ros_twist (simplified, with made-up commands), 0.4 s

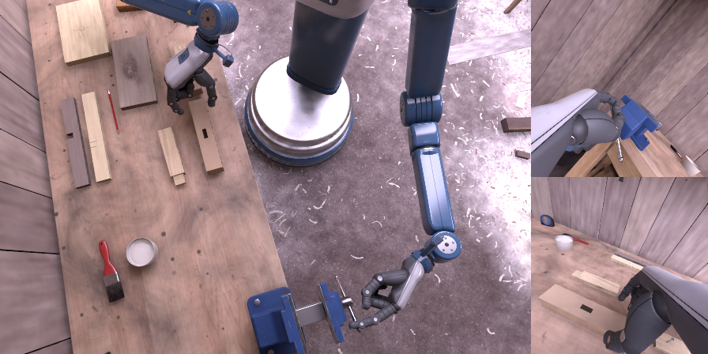R 530 -171 947, 21 20 -96, 71 -71 1, 48, tips 21 19 176, 22 114 178, 9 62 105, -14 57 94, -30 55 85. L 778 475 917, 41 -89 -19, -91 -40 -11, 0, tips 46 -111 134, 41 -162 169, 7 -57 91, -14 -53 83, -31 -53 77. Camera 847 246 1886, -23 -12 -97, -48 88 0

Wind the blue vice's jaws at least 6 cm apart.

right_twist: {linear: {x: -0.015, y: -0.009, z: -0.089}, angular: {x: 0.00, y: 0.00, z: 0.04}}
right_gripper: {position: 0.048}
right_thumb: {thumb_x: 0.000, thumb_y: 0.000, thumb_z: 0.000}
right_index: {index_x: 0.000, index_y: 0.000, index_z: 0.000}
right_middle: {middle_x: 0.000, middle_y: 0.000, middle_z: 0.000}
right_ring: {ring_x: 0.000, ring_y: 0.000, ring_z: 0.000}
right_little: {little_x: 0.000, little_y: 0.000, little_z: 0.000}
left_twist: {linear: {x: -0.002, y: 0.000, z: 0.000}, angular: {x: 0.00, y: 0.00, z: 0.00}}
left_gripper: {position: 0.000}
left_thumb: {thumb_x: 0.000, thumb_y: 0.000, thumb_z: 0.000}
left_index: {index_x: 0.000, index_y: 0.015, index_z: 0.007}
left_middle: {middle_x: 0.000, middle_y: 0.000, middle_z: 0.000}
left_ring: {ring_x: 0.000, ring_y: 0.000, ring_z: 0.000}
left_little: {little_x: 0.000, little_y: 0.000, little_z: 0.000}
